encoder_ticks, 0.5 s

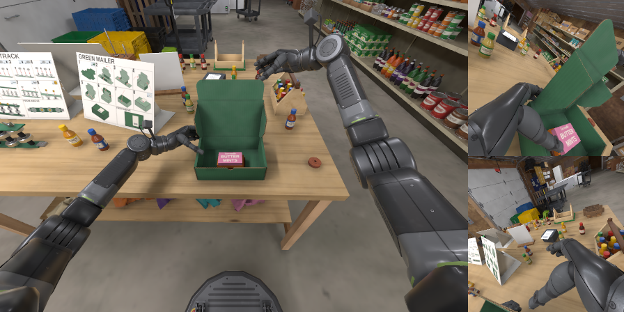R joints 75 18 -30 55 74 -63 35, 703 -87 1130, 0 85 -53, 100 0 0, 96, tips 15 -13 123, 21 106 124, 4 106 126, -12 107 122, -28 104 102. L joints 40 35 -36 75 114 -44 9, 574 110 930, -13 -95 -27, -99 14 0, 96, tips 15 12 123, 21 -106 124, 4 -106 125, -12 -107 122, -28 -105 102. Torso joints 292. Base. Head 0 46. Camera 94 0 1381, 66 0 -75, 0 -100 0
2897,2249,1712,2675,2889,1334,2452,96,15,-13,123,21,106,124,4,106,126,-12,107,122,-28,104,102,2508,2442,1636,2907,3351,1552,2151,96,15,12,123,21,-106,124,4,-106,125,-12,-107,122,-28,-105,102,292,0,0,2048,2048,2570

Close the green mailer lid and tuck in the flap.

2907,2218,1684,2686,2845,1344,2495,96,15,-13,123,21,106,124,4,106,126,-12,106,122,-28,104,103,2481,2430,1638,2907,3347,1565,2129,96,15,12,123,21,-106,124,4,-106,126,-12,-107,122,-28,-104,102,292,0,0,2048,2048,2570
